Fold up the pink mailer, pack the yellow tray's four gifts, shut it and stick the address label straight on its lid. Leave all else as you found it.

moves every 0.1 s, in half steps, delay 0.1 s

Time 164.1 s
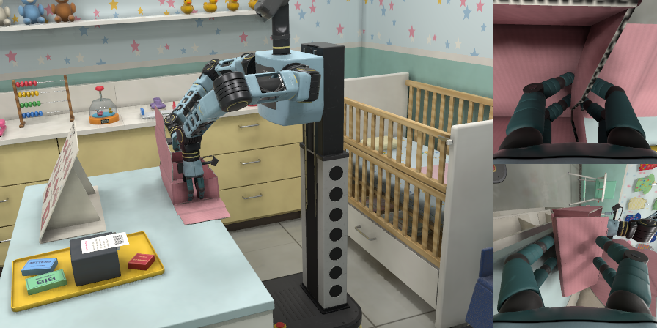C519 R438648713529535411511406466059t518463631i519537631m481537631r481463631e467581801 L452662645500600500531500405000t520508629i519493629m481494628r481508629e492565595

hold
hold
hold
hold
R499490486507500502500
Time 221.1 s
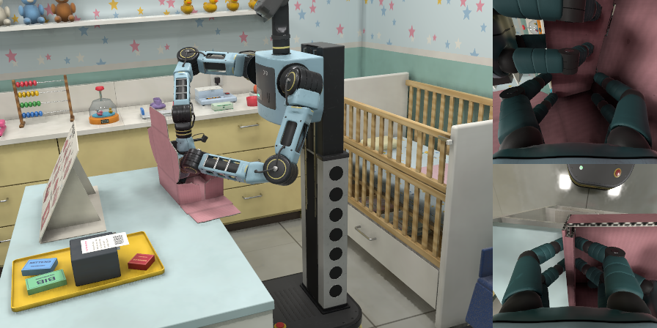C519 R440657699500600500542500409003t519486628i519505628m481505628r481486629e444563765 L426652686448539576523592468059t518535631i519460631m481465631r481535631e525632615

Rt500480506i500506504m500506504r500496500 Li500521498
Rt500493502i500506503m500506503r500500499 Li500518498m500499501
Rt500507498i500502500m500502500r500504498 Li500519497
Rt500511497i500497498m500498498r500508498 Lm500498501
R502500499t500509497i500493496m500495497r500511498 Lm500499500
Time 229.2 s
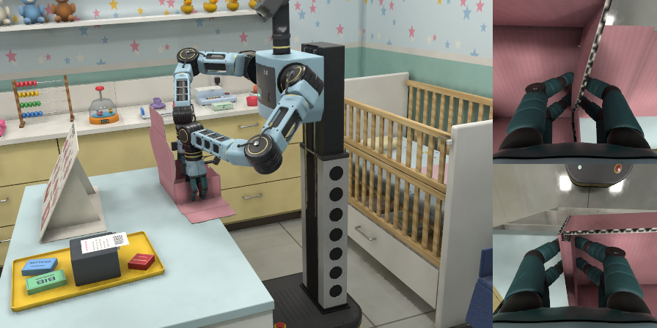C519 R441658700499600503534503406003t519486633i519506628m481507629r481487630e443564763 L455662644501600499539499408000t518505630i519493630m481493630r481506630e511612595

R502510493526502510500
R502512493523502510500
R502512496519502508500
R502510496515502506500
hold
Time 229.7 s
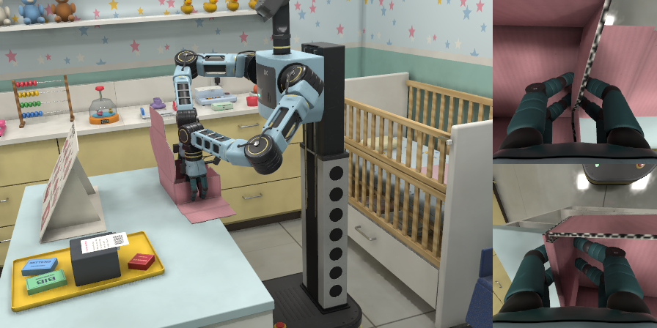C519 R441659700492598519533521408003t518486633i519504627m481506628r481486630e442565754 L455662644500600499539499408000t518505630i519493630m481493630r481506630e511612595

hold
R500508497501500502500
hold
hold
hold
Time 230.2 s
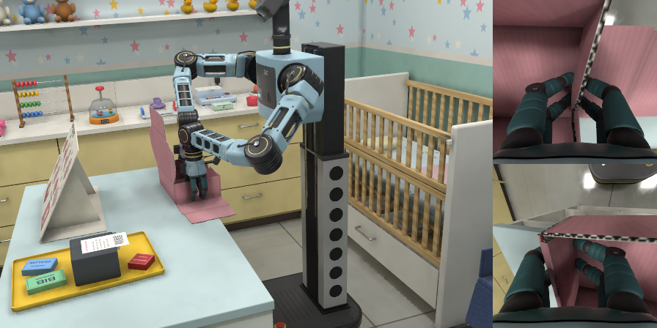C519 R441659699490597524533526409002t518486633i519504627m481506628r481485631e442565750 L455662644500600499539499408000t518505630i519493630m481493630r481506630e511612595

R502506499t500510496i500494497m500494497r500507497
R501504502t500499500i500500501m500501500r500501500
Rt500498500i500502500m500502500r500498500
Rt500497500i500504501m500504501r500496500
Rt500490498i500513501m500512501r500490499
R498500501499500498500t500487497i500521503m500520502r500486500
R497498502491498495500t500493498i500523502m500521501r500492500
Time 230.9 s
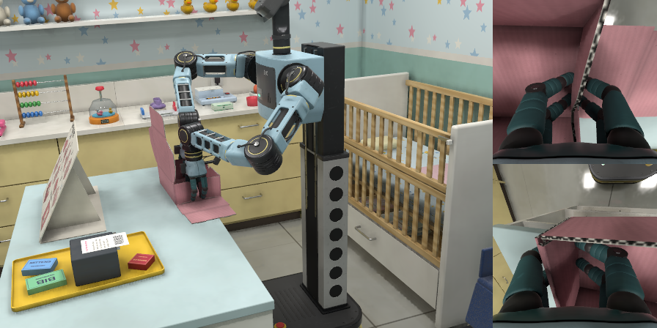C519 R441659699490597524533526409019t518477632i519512628m481514629r481478631e442565751 L455662644500600499539499408000t518505630i519493630m481493630r481505630e511612595

R495496506481496492500t500499499i500513502m500518501r500499500
R492494509473494488500t500502500i500504501m500512500
R491492512469494486500t500502500i500499501m500505501
R492494509472494486500m500495501
R493494508476494488500i500497500m500492501
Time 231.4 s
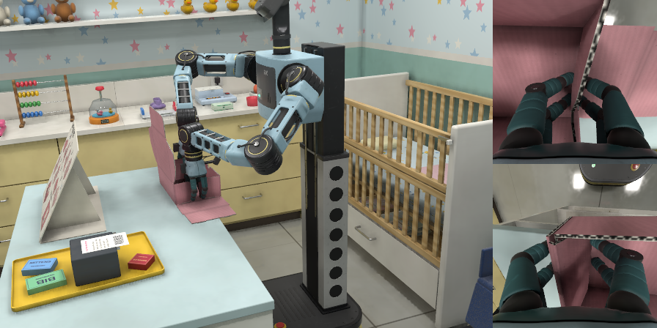C519 R441658700495599509536510407040t518474631i519529631m481534631r481474631e443565762 L455662644500600499539499408000t518505630i519493630m481493630r481505630e511612595

R495498504484496492500i500496500m500492500
R497498502
Ri500496500
Rm500497500
Rm500497500
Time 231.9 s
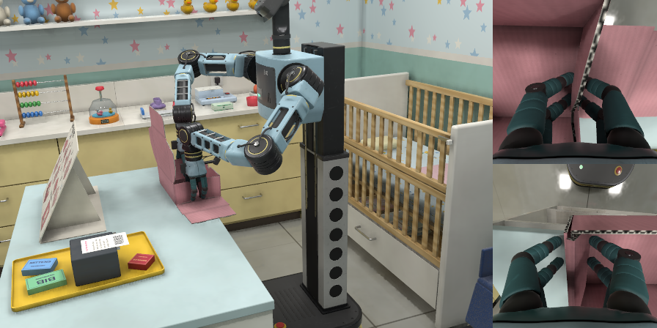C519 R440657700499600500539501408037t518474631i519527631m481527631r481474631e444566767 L455662644500600499539499408000t518505630i519493630m481493630r481505630e511612595

hold
Ri500498499
R497502502
R496502505m500498499
R495504506
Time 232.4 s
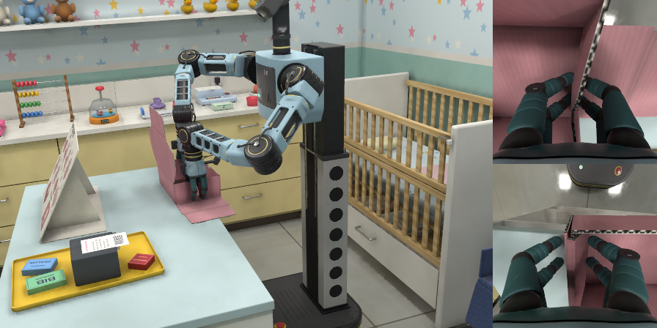C519 R440657700499600500539501408036t518474631i519526631m481526631r481474631e444566767 L455662644500600499539499408000t518505630i519493630m481493630r481505630e511612595

hold
R496502505i500499500
hold
Ri500500499
Ri500500499
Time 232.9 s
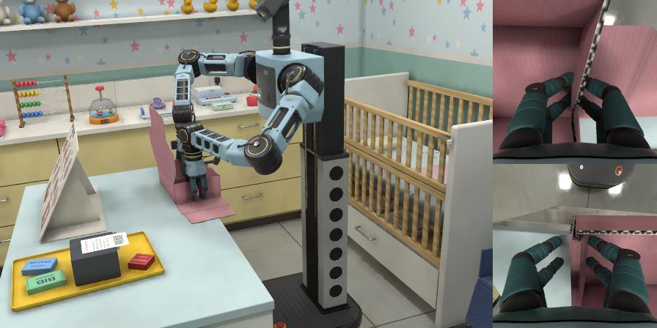C519 R440658701499600500539501408036t518474631i519526631m481525631r481474631e444566768 L455662644500600499539499408000t518505630i519493630m481493630r481505630e511612595

R497500500498500501500t500506500i500499500m500499500r500505500
R493500498495500509500t500512500i500501500m500501500r500511500
R489498496493498521500t500512500i500501501r500511500e503508518
R484498492489498531500t500502500i500499500m500499500r500505500e506520524
R483496491485496539500t500503497i500487497m500486497r500508496e508534529
R480496488483496543500t500513493i500470489m500471489r500521489e517570545
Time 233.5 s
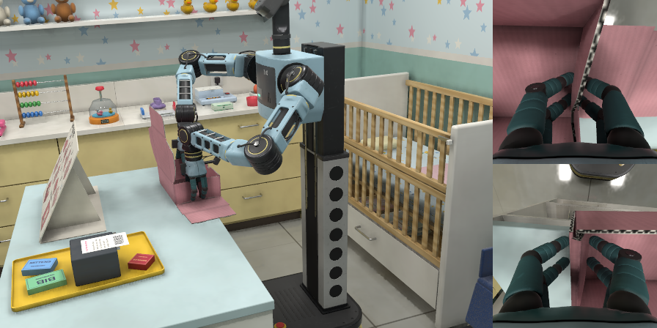C519 R439657701491600497539501408026t518485631i519528631m481526631r481484631e445567770 L455662644500600499539499408000t518505630i519493630m481493630r481505630e511612595

R477494487483498546500t500523487i500459478m500460478r500533478e526600553
R476494488481498548500t500520488i500466479m500467479r500532478e536614553
R475494487481500548500i500475485m500474483r500531477e540608542
R476492488483500543500i500477487e540590535
R481494489485500539500m500473482r500530478e534570524
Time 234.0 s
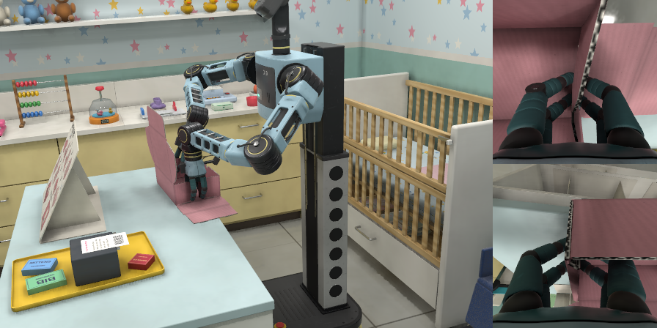C519 R434656698460591486541504409002t519491626i519510625m481511627r481492627e451587779 L454662644500600499539499408000t518505630i519493630m481494630r481506630e511612595

R488496494489500529500m500472481r500529479e525546516
hold
Rt500517491m500470479r500528479
R498498497
R498498497
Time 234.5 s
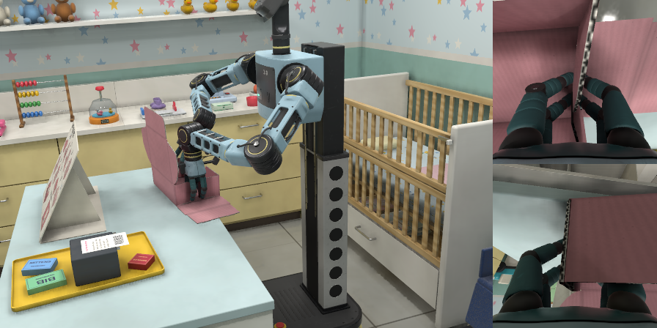C519 R432656697449584482540505409003t518491626i519510626m481512628r481493627e454593781 L454662644500600500540500408000t518505630i519493630m481494630r481506630e511612595

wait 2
R497500500t500509496i500488495m500483491r500516491 L504522505
R498502501t500501500i500501500m500499500r500499500 L504524505
Rt500499500m500501500r500499500 L504526505
L504528505
R494500495498498501500
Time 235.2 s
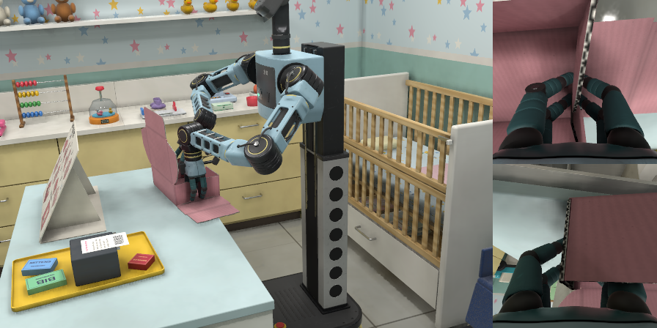C519 R432656698448583482540505409007t519489627i519512626m481514629r481490628e454593782 L454662644500600500540500408000t518505630i519493630m481494630r481506630e511612595

R485500491498494501500
R478500484498490501500
R474500482500488500500r500502499
R474500482500490500500t500502499
R478500484500490500500i500498499r500503498
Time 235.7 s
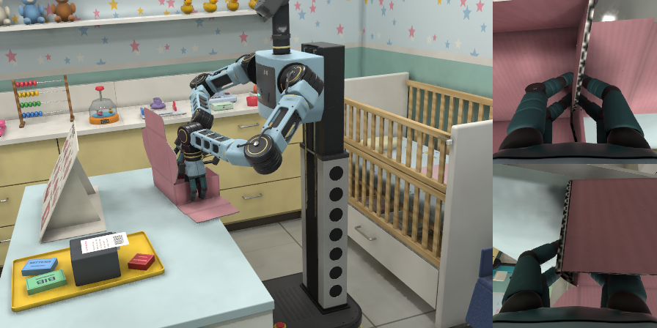C519 R428656696448583479544505411007t519489627i519512626m481513628r481489628e454593781 L454662644500600499540499408000t518505630i519493630m481494630r481506630e511612595

Rr500504498
Rr500505498
Rt500502499i500497499r500506498
Rr500507498
Rt500503499
Rr500508497
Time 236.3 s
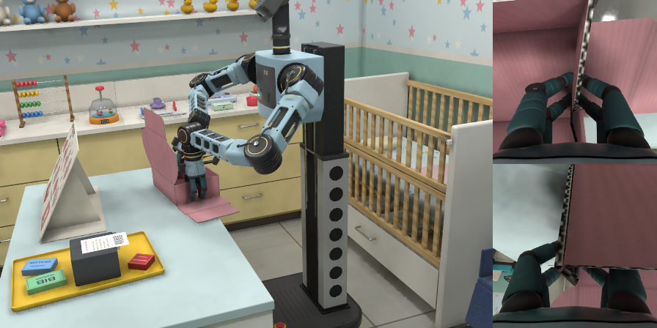C519 R426656694448583477547505412007t519489626i519512626m481513628r481488628e454592781 L454662644500600499540499408000t518505630i519493630m481494630r481506630e511612595

R499504496
R499512496i500497499r500508497
R501518494500500503500
R502524496498498504500i500497499r500509496
R502526496498498504500
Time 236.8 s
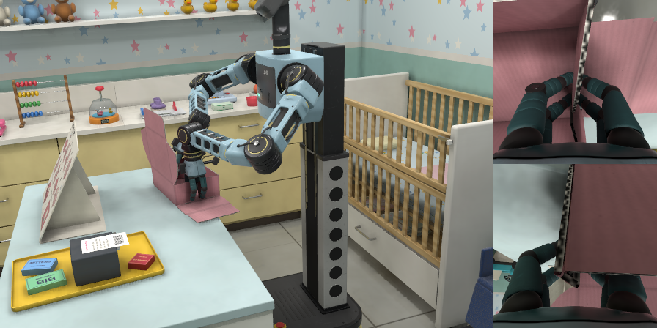C519 R426656694448582477547505412006t519489626i519511626m481513628r481489628e454593781 L454662644500600499540499408000t518505630i519493630m481494630r481506630e511612595

R503524498498498504500i500497499r500510496
R503520498498500504500
R503520498t500503499
Rr500511495
hold
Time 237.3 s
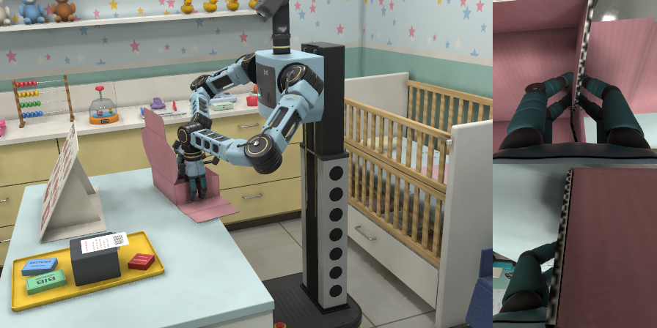C519 R426659694446580476547505412006t519489626i519511626m481513628r481489628e454594781 L454662644500600499540499408000t518505630i519493630m481494630r481506630e511612595

Rr500512495
hold
Ri500496499
Rr500513495
hold
Rt500504499r500513494
Rr500514494
R502518496496496505500
R501520494496494508500i500496498
